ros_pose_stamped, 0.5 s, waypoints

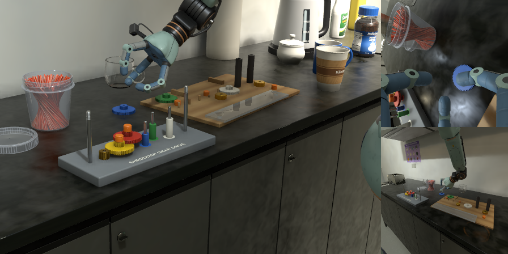R 569 259 70, 6 79 -61, -4 -61 -79, 37, tips 0 -28 133, 23 13 133, -23 13 133. Base. Camera -505 1048 447, 69 -64 -34, -67 -74 3
pose: {position: {x: 0.5690, y: 0.2588, z: 0.0702}, orientation: {x: -0.897, y: 0.032, z: -0.019, w: 0.441}}
gripper: {position: 0.0375}
thumb: {thumb_x: 0.0000, thumb_y: -0.0277, thumb_z: 0.1334}
index: {index_x: 0.0228, index_y: 0.0133, index_z: 0.1333}
middle: {middle_x: -0.0225, middle_y: 0.0132, middle_z: 0.1331}
base: {forward: 0.0000, left: 0.0000, turn_left: 0.000}

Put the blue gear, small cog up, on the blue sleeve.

pose: {position: {x: 0.5696, y: 0.2658, z: 0.0597}, orientation: {x: -0.961, y: 0.015, z: -0.007, w: 0.277}}
gripper: {position: 0.0245}
thumb: {thumb_x: 0.0000, thumb_y: -0.0217, thumb_z: 0.1314}
index: {index_x: 0.0155, index_y: 0.0089, index_z: 0.1308}
middle: {middle_x: -0.0159, middle_y: 0.0089, middle_z: 0.1306}
base: {forward: 0.0000, left: 0.0001, turn_left: 0.000}
